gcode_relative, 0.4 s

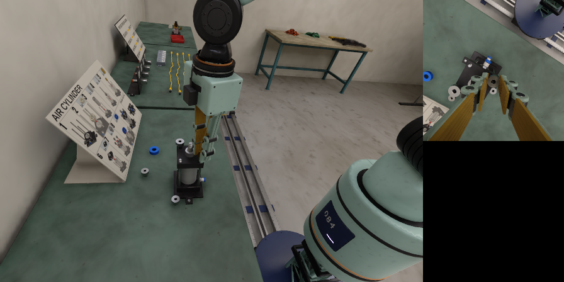R 577 -160 1035, 0 0 -100, -39 92 0, 24. Camera 660 254 1433, -19 -74 -64, -98 14 12

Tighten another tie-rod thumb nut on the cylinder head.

G91 G1 X0.3 Y0.3 Z0.0 A0.1 B0.1 C-8.5 S16.0
